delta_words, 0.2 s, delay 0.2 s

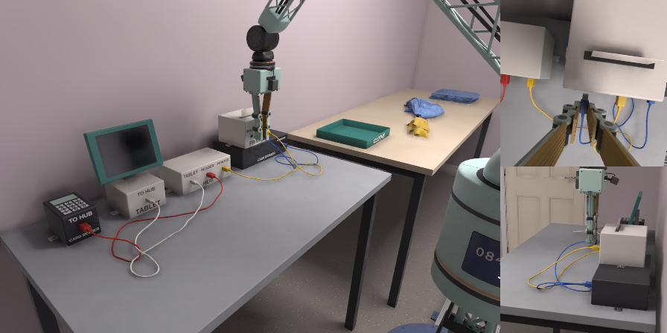R 44 387 1230, 0 100 0, 66 0 75, 16. Camera 1358, 0 39 92, 100 -1 0

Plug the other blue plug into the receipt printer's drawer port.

R left 8 away 5 tipaway 0 close 16
